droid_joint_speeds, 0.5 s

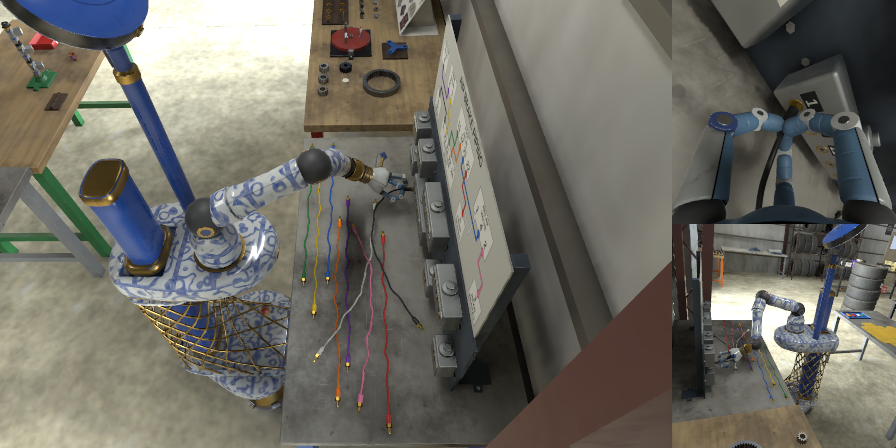R joints -12 65 38 95 46 -62 12, 652 308 73, 87 0 -49, 25 -86 44, 1, tips 0 -9 132, 6 4 126, -8 6 132. Torso joints 571. Base. Camera 475 -745 1305, -4 59 -81, 100 3 -3

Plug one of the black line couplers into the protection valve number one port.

[0.00, -0.03, 0.01, 0.09, -0.01, -0.05, 0.05, 0.97, 0.000, -0.017, 0.013, 0.014, 0.007, 0.016, -0.018, 0.009, 0.021, 0.000, 0.001, 0.000, -0.002]
